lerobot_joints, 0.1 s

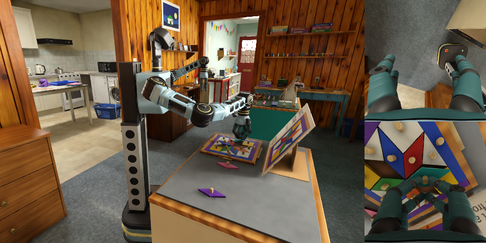R joints 65 25 -62 76 63 -99 18, 551 -138 70, 1 0 -100, 90 43 0, 7, tips 19 -11 130, 19 12 130, -19 5 129, -19 -7 128. L joints -37 86 63 110 96 -115 109, 355 450 260, 0 0 -100, 0 -100 0, 112, tips 19 66 131, 19 -66 131, -19 -66 131, -19 66 131. Torso joints 643. Base. Camera 274 -1193 504, -6 95 -31, 100 6 0
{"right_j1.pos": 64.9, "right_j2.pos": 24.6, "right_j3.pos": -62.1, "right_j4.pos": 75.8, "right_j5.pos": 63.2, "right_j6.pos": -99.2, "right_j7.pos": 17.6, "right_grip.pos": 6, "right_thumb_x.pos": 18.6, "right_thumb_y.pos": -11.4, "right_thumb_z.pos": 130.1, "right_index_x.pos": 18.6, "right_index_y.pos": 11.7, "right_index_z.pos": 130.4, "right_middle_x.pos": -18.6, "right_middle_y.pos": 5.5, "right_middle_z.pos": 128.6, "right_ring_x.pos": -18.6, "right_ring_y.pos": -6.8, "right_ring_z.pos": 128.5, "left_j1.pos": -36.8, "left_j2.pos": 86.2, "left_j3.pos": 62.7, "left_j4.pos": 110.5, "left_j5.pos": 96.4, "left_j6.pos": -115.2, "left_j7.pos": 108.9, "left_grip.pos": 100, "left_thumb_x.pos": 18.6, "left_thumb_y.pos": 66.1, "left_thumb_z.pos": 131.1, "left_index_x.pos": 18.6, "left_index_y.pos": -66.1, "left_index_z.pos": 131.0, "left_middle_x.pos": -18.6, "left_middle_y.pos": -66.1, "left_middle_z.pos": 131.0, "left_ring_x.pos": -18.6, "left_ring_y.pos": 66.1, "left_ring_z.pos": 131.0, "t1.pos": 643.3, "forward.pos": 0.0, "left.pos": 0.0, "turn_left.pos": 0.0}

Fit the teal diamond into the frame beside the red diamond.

{"right_j1.pos": 64.3, "right_j2.pos": 24.4, "right_j3.pos": -62.4, "right_j4.pos": 75.4, "right_j5.pos": 62.7, "right_j6.pos": -98.3, "right_j7.pos": 17.4, "right_grip.pos": 0, "right_thumb_x.pos": 18.6, "right_thumb_y.pos": -4.4, "right_thumb_z.pos": 127.0, "right_index_x.pos": 18.6, "right_index_y.pos": 0.2, "right_index_z.pos": 125.1, "right_middle_x.pos": -18.6, "right_middle_y.pos": -0.1, "right_middle_z.pos": 125.1, "right_ring_x.pos": -18.6, "right_ring_y.pos": -0.6, "right_ring_z.pos": 125.7, "left_j1.pos": -36.8, "left_j2.pos": 86.2, "left_j3.pos": 62.7, "left_j4.pos": 110.5, "left_j5.pos": 96.4, "left_j6.pos": -115.2, "left_j7.pos": 108.9, "left_grip.pos": 100, "left_thumb_x.pos": 18.6, "left_thumb_y.pos": 66.1, "left_thumb_z.pos": 131.1, "left_index_x.pos": 18.6, "left_index_y.pos": -66.1, "left_index_z.pos": 131.0, "left_middle_x.pos": -18.6, "left_middle_y.pos": -66.1, "left_middle_z.pos": 131.0, "left_ring_x.pos": -18.6, "left_ring_y.pos": 66.1, "left_ring_z.pos": 131.0, "t1.pos": 643.3, "forward.pos": 0.1, "left.pos": 0.0, "turn_left.pos": 0.0}
